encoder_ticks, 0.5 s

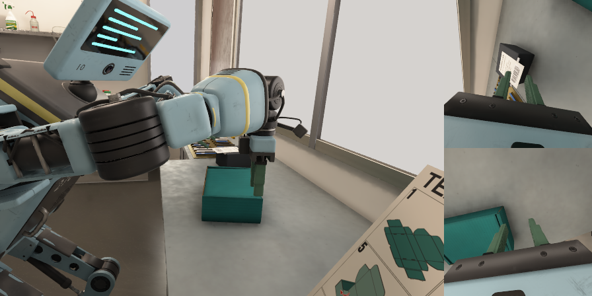R joints 143 30 -92 77 101 -100 51, 608 -194 121, 2 -2 -100, -5 -100 2, 44. L joints 156 47 -107 137 60 -96 19, 511 233 121, 72 27 -64, -60 -24 -77, 30. Torso joints 251. Base. Camera 476 -745 351, 8 96 -25, 100 -7 5
3673,2395,1005,2928,3199,915,2623,44,3821,2584,835,3609,2731,960,2265,30,251,0,0,2048

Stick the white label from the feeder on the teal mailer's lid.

3673,2395,1005,2929,3198,915,2624,44,3820,2584,835,3609,2731,960,2264,30,251,-6,3,2059
